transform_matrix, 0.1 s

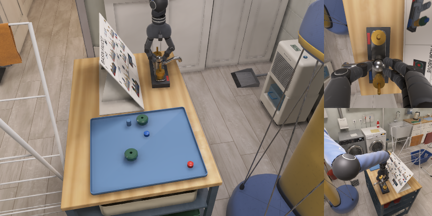R 510 -601 101, 0 0 -100, 95 -31 0, 27, tips 0 -26 176, 15 24 178, -15 24 178. Camera 881 475 837, -25 -68 -69, -94 34 0
matrix: 0.309 0.951 -0.004 0.510 0.951 -0.309 -0.001 -0.601 -0.002 -0.004 -1.000 0.101; gripper: 0.027; thumb: 0.000 -0.026 0.176; index: 0.015 0.024 0.178; middle: -0.015 0.024 0.178

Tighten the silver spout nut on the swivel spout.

matrix: -0.086 0.996 -0.004 0.510 0.996 0.086 -0.001 -0.603 0.000 -0.004 -1.000 0.102; gripper: 0.031; thumb: 0.000 -0.027 0.176; index: 0.015 0.026 0.178; middle: -0.015 0.026 0.178
